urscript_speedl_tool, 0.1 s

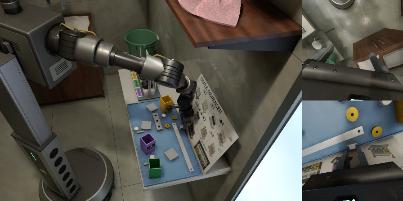R 196 1051 830, 7 100 0, -10 0 100, 29. L -591 681 1483, 0 100 0, -88 0 47, 110. Camera 1941, 1 72 69, 100 -1 0

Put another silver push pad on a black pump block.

speedl(in_tool([0.000, 0.000, 0.000, 0.00, 0.00, 0.00]), a=5) # right
rq_move(188) # right
speedl(in_tool([0.000, 0.000, 0.000, 0.00, 0.00, 0.00]), a=5) # left
rq_move(0) # left
